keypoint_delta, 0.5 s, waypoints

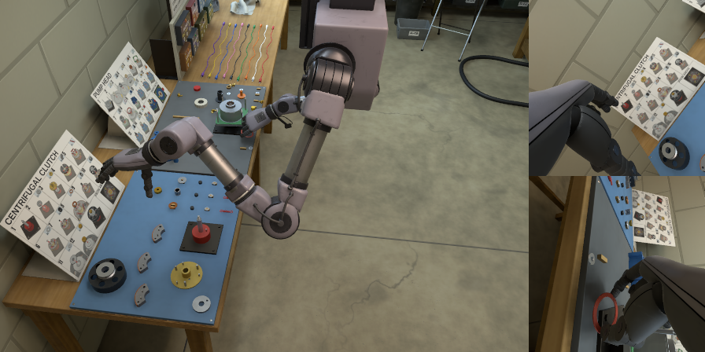R -76 1183 1467, -51 74 44, -72 -9 -69, 27, tips 14 17 125, 23 72 125, 5 44 64, -12 41 57, -28 39 52. L -349 825 807, -29 94 -16, 91 21 -37, 96, tips 15 12 123, 26 -105 124, 5 -106 125, -16 -106 122, -40 -102 103. Base. Camera 1213, 0 70 71, 100 0 0

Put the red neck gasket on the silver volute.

R503471471489499489510501509t501510499i499493499m500501499r500500499l500501499 L499500500502499500502501499 B500499500
